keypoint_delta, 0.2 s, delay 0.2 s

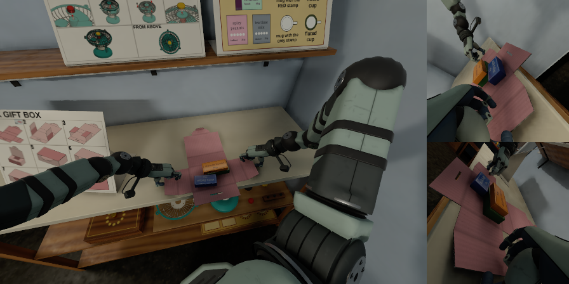R 156 553 404, -12 99 4, -95 -12 30, 26, tips 15 13 90, 13 67 92, 5 37 63, -9 34 55. L -167 553 315, 12 99 3, -93 12 -34, 26, tips 13 -13 90, 13 -67 92, 5 -37 62, -8 -33 56. Base. Head -34 46. Camera 1344, 0 72 69, 100 0 0

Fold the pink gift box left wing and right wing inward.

R496508496494500502507501498t498502501i501495499m500500499r500500498 L504508499506499504493500499t501496500i501507499m501500497r500500497 B500500500
